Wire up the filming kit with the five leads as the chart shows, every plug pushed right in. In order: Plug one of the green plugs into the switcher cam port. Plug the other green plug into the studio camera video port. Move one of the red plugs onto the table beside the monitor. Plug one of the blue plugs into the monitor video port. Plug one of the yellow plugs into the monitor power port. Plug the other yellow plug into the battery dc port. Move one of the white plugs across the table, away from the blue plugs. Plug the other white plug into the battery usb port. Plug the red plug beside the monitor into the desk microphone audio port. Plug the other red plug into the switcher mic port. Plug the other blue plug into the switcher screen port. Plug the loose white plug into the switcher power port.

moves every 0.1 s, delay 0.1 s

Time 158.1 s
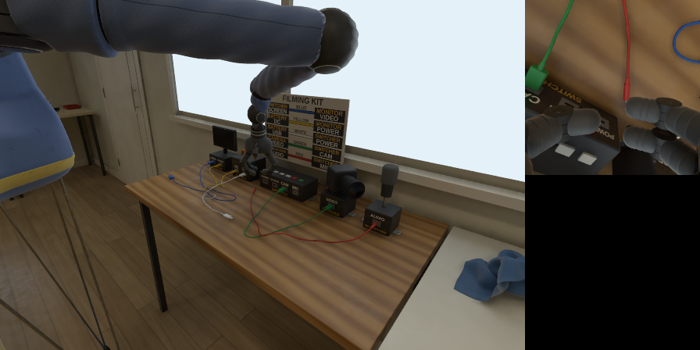C522 R495610520500599514402497521021t500477659i515521660m485521660e529489417

R491521509489499499500e483510544
R496518501495500499500
R498511499
R499505499
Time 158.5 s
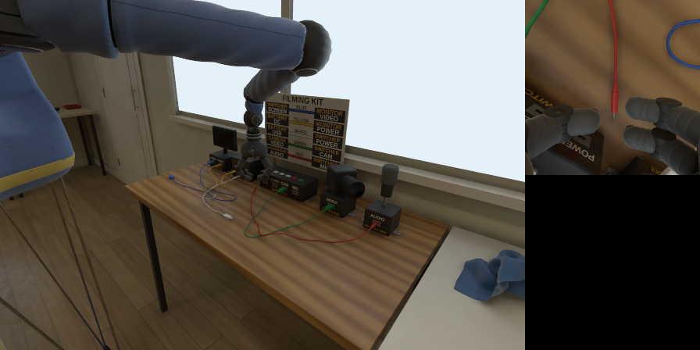C522 R492619523501600500402500519021t500477659i515521660m485521660e525493429

R498501500
hold
hold
R499499500
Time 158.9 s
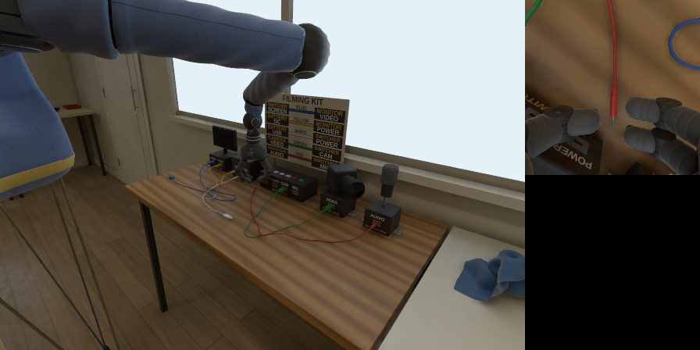C522 R491620524501600501402501519021t500477659i515521660m485521660e524493429

hold
hold
R500499499
hold
hold
